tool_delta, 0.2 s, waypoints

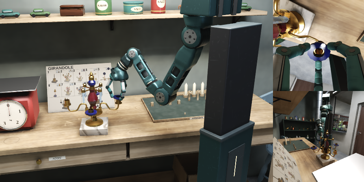R -105 566 1503, -8 100 -2, 100 8 -3, 49, tips 0 -31 152, 28 16 152, -30 17 152. Base. Camera 761, 0 34 94, 100 1 0

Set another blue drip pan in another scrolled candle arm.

R500500505494501500485t500512496i483493494m517490493 B500500500
